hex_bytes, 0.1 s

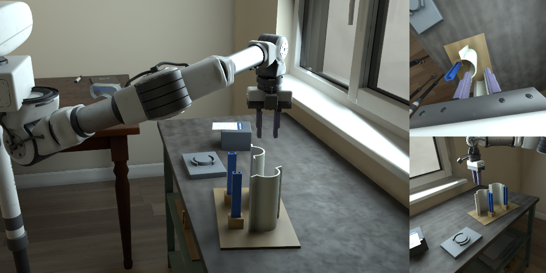R 166 399 1079, 0 100 -1, 100 0 -1, 32. Base. Camera 609, 0 36 93, 100 0 0

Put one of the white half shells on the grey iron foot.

8017F7825800800800B57800800800
